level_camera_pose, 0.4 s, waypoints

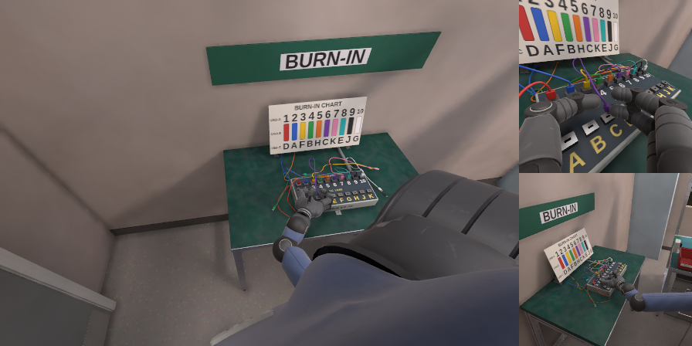R 260 859 611, 48 31 82, 87 -8 -49, 14, tips 0 -19 159, 15 18 160, -15 17 160. Base. Head -35 50. Camera 952, 0 77 64, 100 0 0
R565715403548531582587492451014t500500500i500500500m500500500 B500500500 E500500

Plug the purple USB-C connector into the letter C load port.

R566717402548531582587492451014i500501500 E501500
